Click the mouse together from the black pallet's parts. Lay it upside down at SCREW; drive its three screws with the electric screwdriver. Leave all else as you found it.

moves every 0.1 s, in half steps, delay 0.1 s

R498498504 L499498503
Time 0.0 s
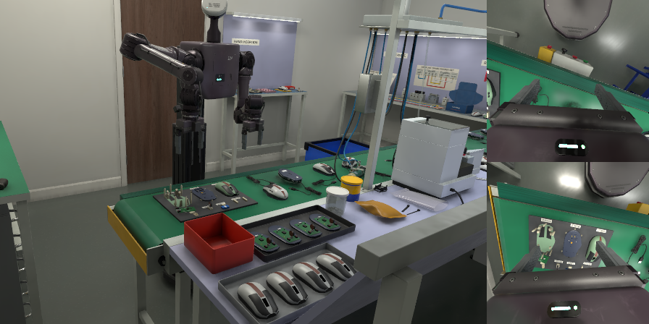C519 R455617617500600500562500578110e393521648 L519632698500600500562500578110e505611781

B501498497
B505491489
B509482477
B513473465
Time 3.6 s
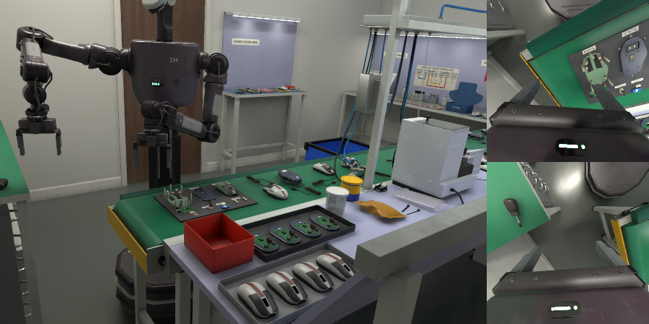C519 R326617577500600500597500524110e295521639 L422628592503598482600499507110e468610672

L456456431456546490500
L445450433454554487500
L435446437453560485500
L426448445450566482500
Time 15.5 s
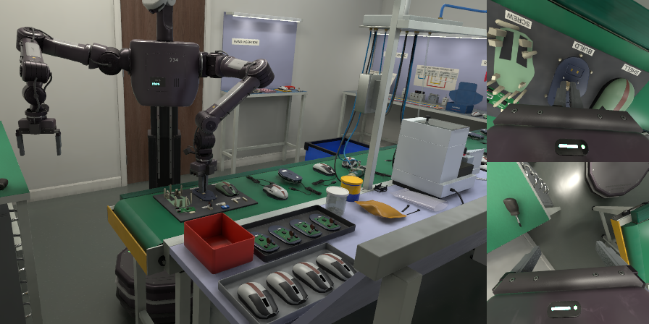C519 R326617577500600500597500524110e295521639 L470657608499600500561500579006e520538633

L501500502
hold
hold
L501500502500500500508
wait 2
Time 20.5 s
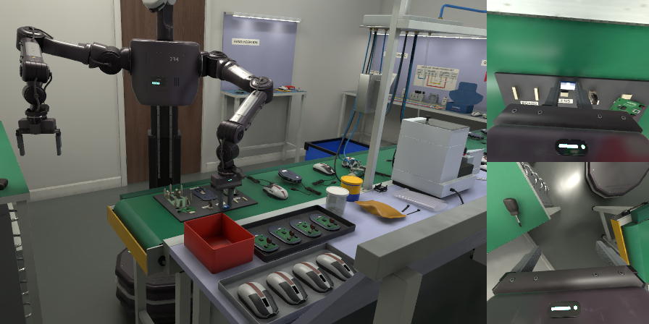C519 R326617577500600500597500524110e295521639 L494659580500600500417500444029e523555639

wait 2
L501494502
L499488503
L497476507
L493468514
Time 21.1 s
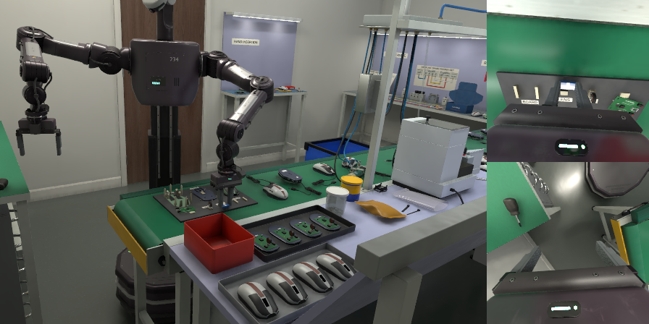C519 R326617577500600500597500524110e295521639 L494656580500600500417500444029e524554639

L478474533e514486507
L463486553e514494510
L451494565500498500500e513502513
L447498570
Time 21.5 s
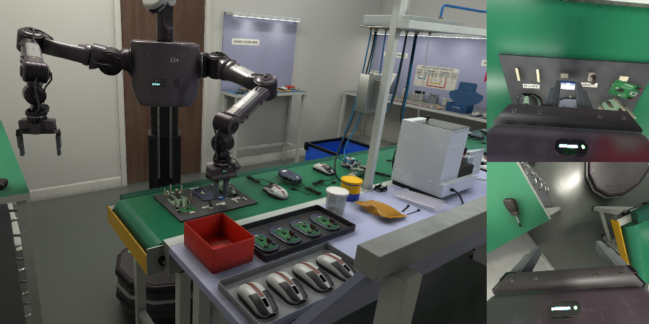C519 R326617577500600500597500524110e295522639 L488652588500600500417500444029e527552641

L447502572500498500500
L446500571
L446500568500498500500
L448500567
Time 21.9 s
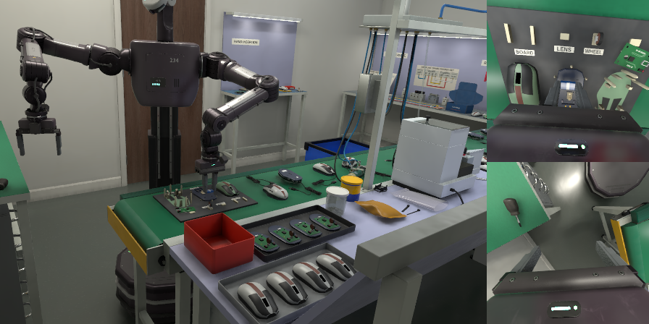C519 R326617577500600500597500524110e295522639 L476653603501600499418500442029e529554644

L452504562501498502500
L460506552
L478510533
L493510514
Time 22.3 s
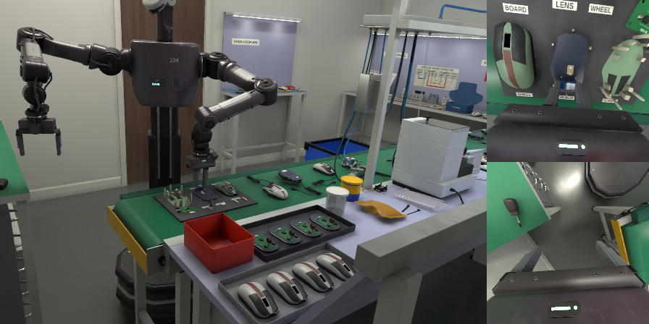C519 R326617577500600500597500524110e295522639 L466654615500600500419500441029e528557644

L499508506
hold
hold
hold
L501500502498500494500
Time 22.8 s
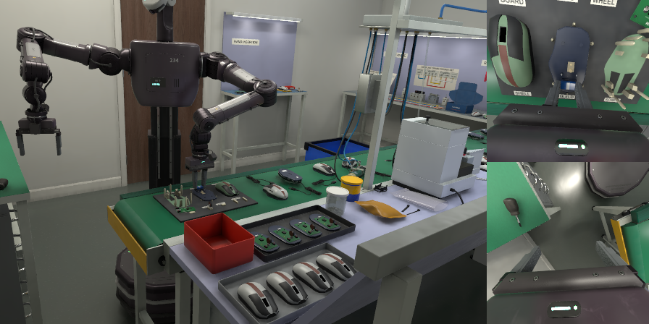C519 R326617577500600500597500524110e295522639 L465655615500600500419500441029e527558644

L501500502494500487500e480496477
L503500501493500485500
L503500501493500485500e474490471
L501502502
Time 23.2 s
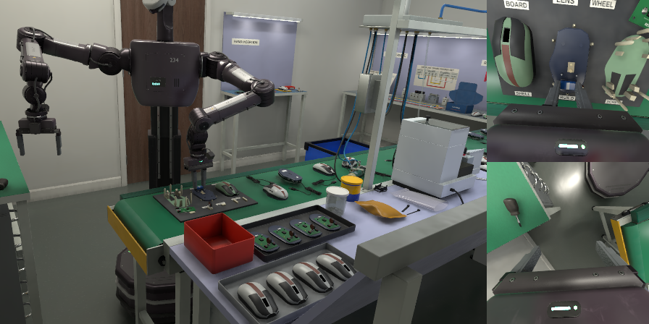C519 R326617577500600500597500524110e295521639 L465655615507600497419504441029e524558641

L501502502498500497500e489490486
L499502503e493492490
L497500502
L497500502500500504500
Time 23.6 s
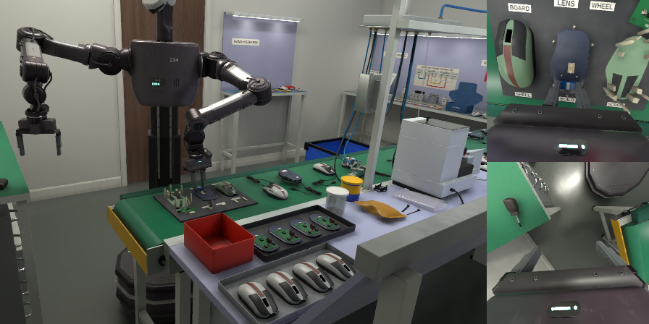C519 R326617577500600500597500524110e295522639 L465656615512599495419506441029e521556637

L499500503503500508500
L501500502505500511500
L502500503506500513500
L502502503505500511500
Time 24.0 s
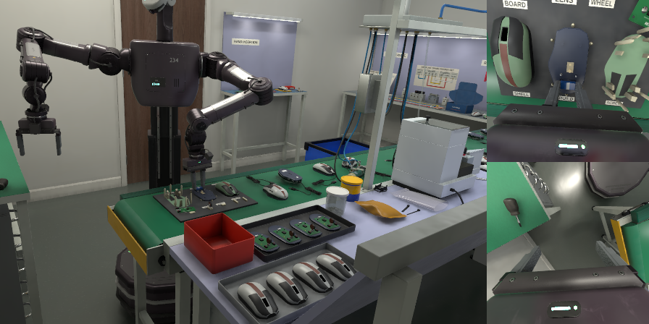C519 R326617577500600500597500524110e295522639 L465656615507600497419504441029e524556639

L503502501503500508500
L503502501
L504500502501500502500
L502500503
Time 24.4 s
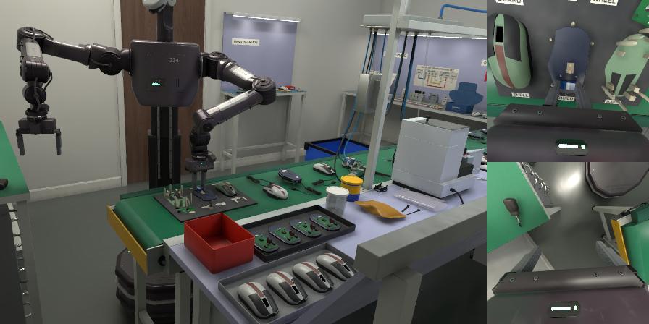C519 R326617577500600500597500524110e295522639 L465657615501600500419500441029e526556642

L501500502
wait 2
L501502502
L501506502
L501512502
L501516502
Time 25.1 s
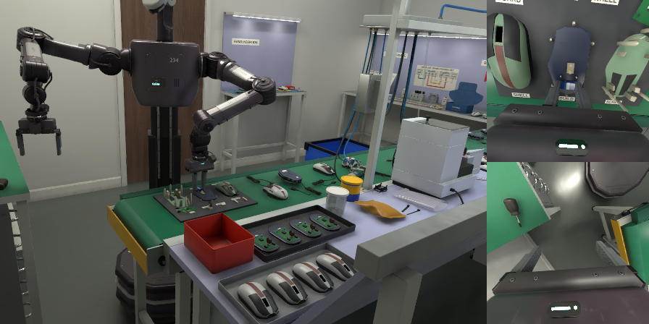C519 R326617577500600500597500524110e295522639 L465657615500600500419500441029e526556642

L501522502
L501526502
hold
hold
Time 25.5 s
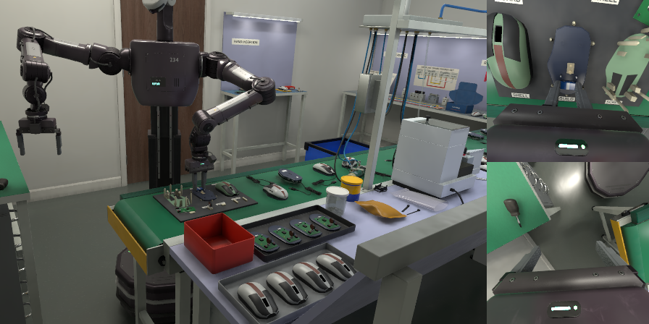C519 R326617578500600500597500524110e295521639 L465657615501600500419500442029e526556642

L501524502
L501518502
L501510502
L501502502
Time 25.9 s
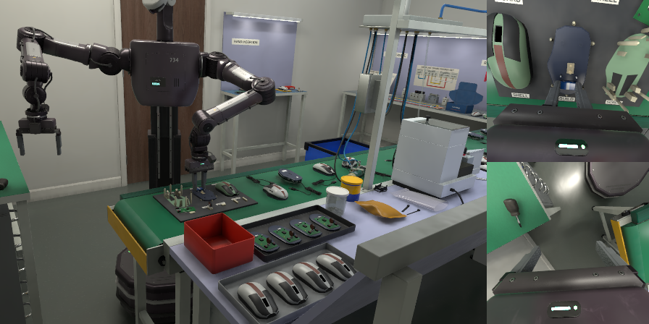C519 R326617577500600500597500524110e295521639 L465657615501600500419501441029e526556642

L501498502
L501494502
L502492503
hold
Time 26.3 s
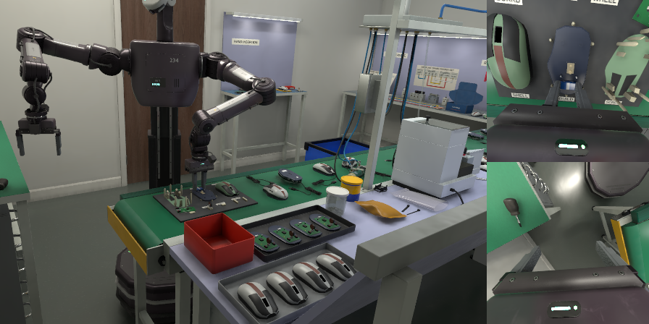C519 R326617577500600500597500524110e295522639 L465657615500600500419500441029e526556642

hold
hold
L501502502
hold
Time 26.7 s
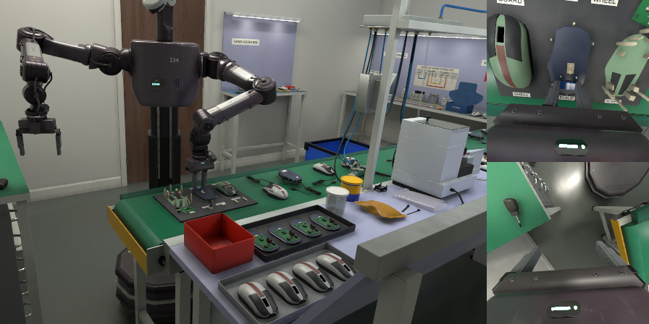C519 R326617577500600500597500524110e295522639 L465656615500600500419500441029e527556642

L501504502
L501504502500500500510
L499502503500500500507
hold
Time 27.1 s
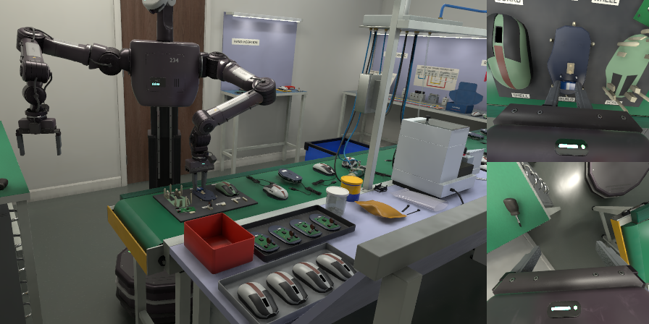C519 R326617577500600500597500524110e295522639 L465657615500600500419500441029e526556642

hold
hold
hold
L502496503
L502488503
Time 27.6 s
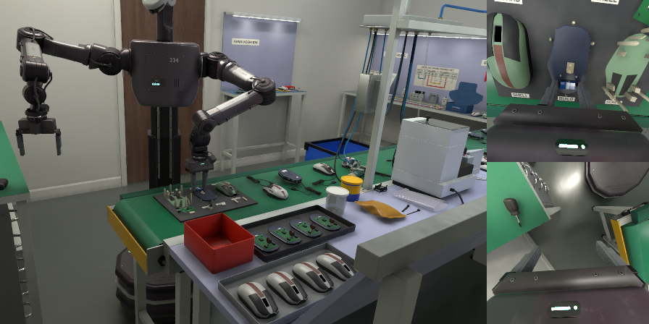C519 R326617577500600500597500524110e295522639 L465657615500600500419500441035e526556642

L501476502
L501460502
L502450499500498500500
L500450493500492500500e500472493
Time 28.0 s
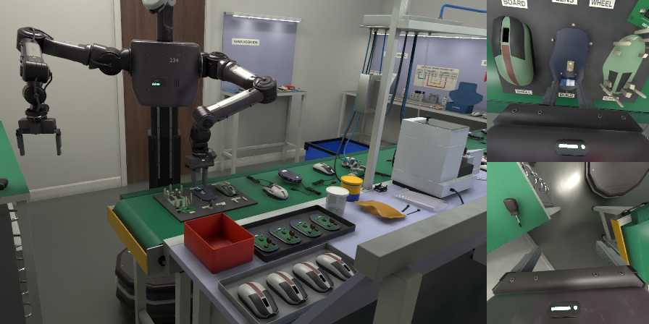C519 R326617577500600500597500524110e295522639 L465652615500600500419500441036e527554642

L498454478498480501477e493466485
L492470448498454501500e478462469
L489488417498428501500e461478458
L487496399497416499500e454500458
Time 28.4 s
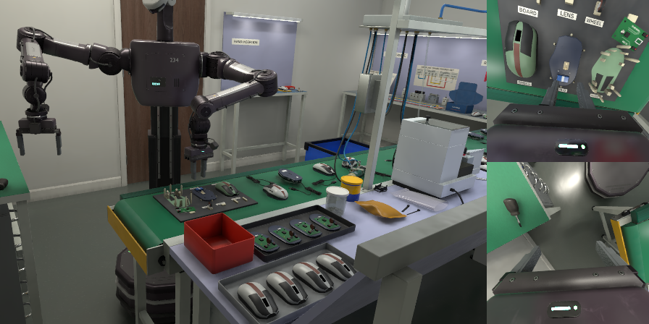C519 R326617577500600500597500524110e295521639 L464643609500600499431499427036e526547639

L487498394496410500500e448514460
L487498394494408499500
L487500399496412498500
L488510415496424498500
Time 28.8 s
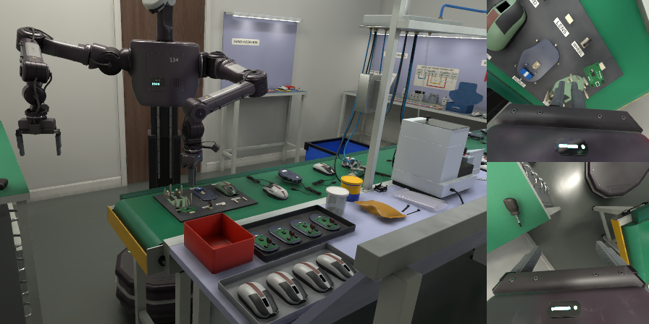C519 R326617577500600500597500524110e295521639 L461643586502600498491498400013e515548630

L491522434497440499500
L498538463497466499500
L502550489
L504546502
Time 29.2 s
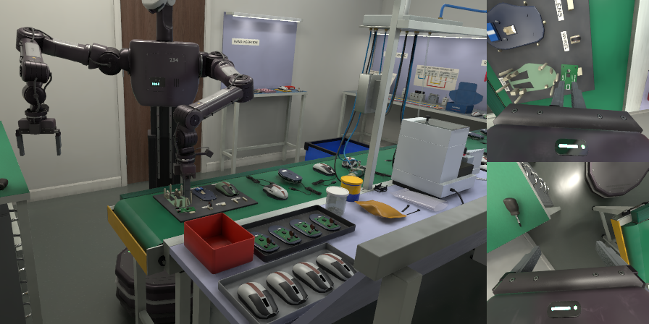C519 R326617577500600500597500524110e295521639 L459648571503600498535497406013e503553624

L502532503
L499514503
hold
hold
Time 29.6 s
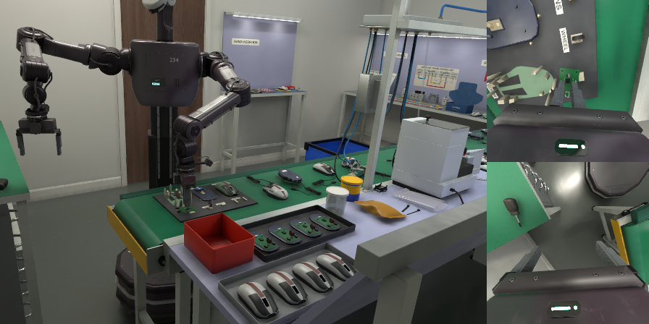C519 R326617577500600500597500524110e295521639 L459655570504600497535496407013e501557625

hold
hold
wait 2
L504498502
hold
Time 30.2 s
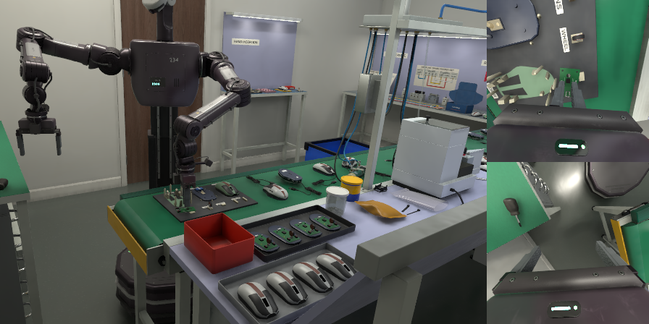C519 R326617577500600500597500524110e295521639 L459655571504600497535496406013e501557625

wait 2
L499500503
L499502503
L501506502
L503508501
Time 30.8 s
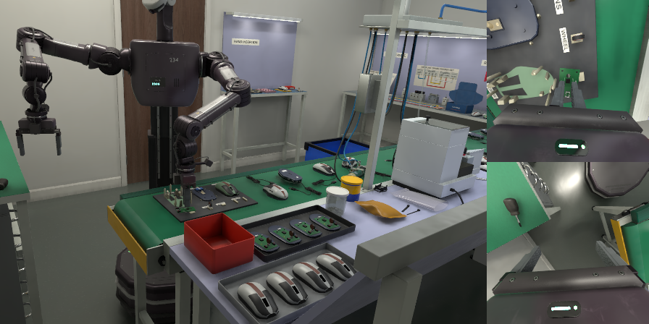C519 R326617577500600500597500524110e295521639 L459655570504600497535496407013e501557625

L501512502
L501512502
L502510503
L502506503
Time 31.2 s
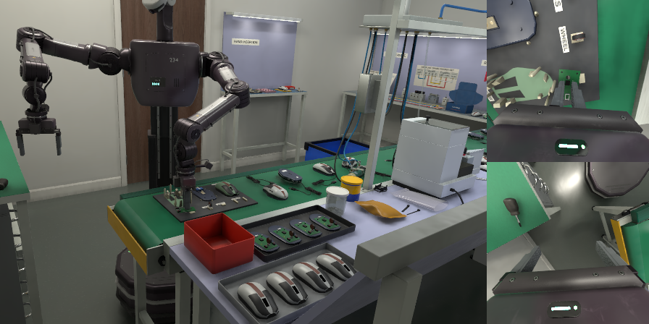C519 R326617577500600500597500524110e295521639 L459658570504600497535496407013e500558625

hold
hold
hold
L501500502500500500497
L501500502500500500497
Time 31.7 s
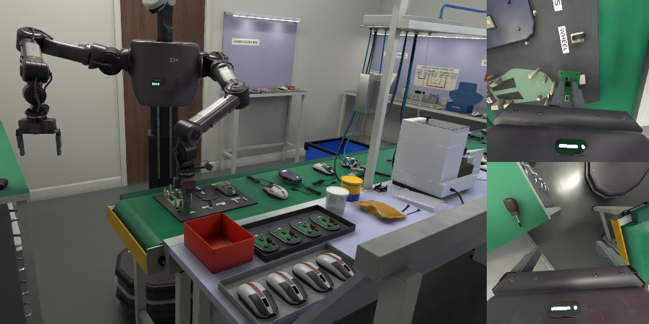C519 R326617577500600500597500524110e295521639 L459659570504600497535496407013e499559625

hold
hold
L502498503498500501497
hold
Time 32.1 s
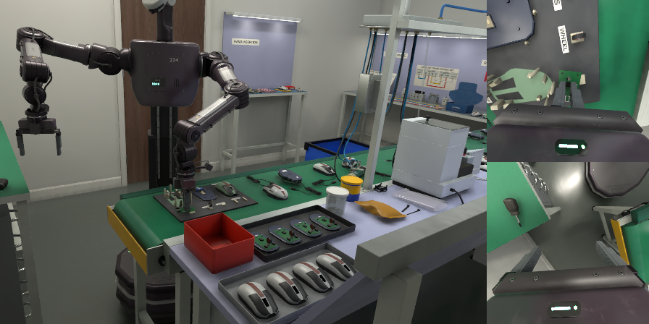C519 R326617577500600500597500524110e295521639 L459659570504600497535496406008e499559625

hold
hold
hold
L499498503500500500497
hold
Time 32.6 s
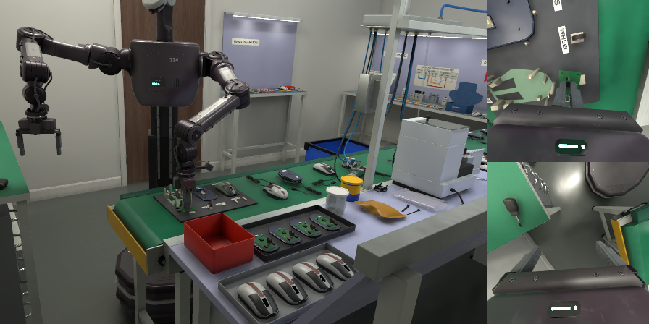C519 R326617577500600500597500524110e295521639 L459659570503600497535496407008e500559625

L502494503
L502482503
L501466502
L501454502e507474496
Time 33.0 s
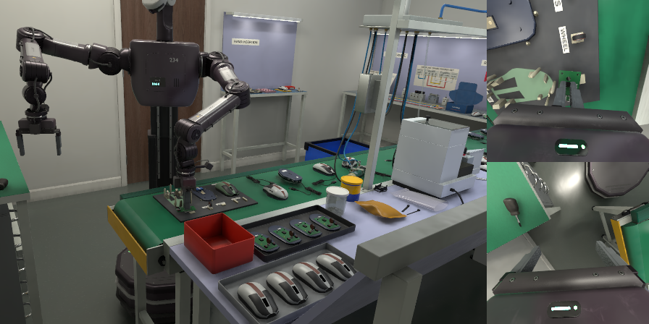C519 R326617577500600500597500524110e295521639 L459658570503600497535496407008e500558625

L501448502e506470494
L504452509500492500500
L509460521501476502500
L514474536501458502500e523482506
